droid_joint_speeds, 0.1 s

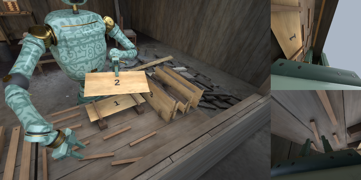R joints 59 48 -55 54 114 -72 141, 601 -403 76, 34 40 -85, -76 65 0, 38. L joints 41 35 -71 135 11 -70 -14, 419 -4 222, 75 -59 -32, 26 -18 95, 20. Torso joints 358. Base. Camera 965 -480 671, -50 61 -61, 76 65 3

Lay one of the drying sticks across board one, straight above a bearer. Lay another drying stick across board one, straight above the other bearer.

[-0.01, 0.01, -0.01, 0.03, -0.01, 0.01, 0.01, 0.66, -0.63, -0.34, -0.23, -0.43, -1.66, 0.08, 0.62, 1.00, -0.002, 0.000, 0.000, 0.00]
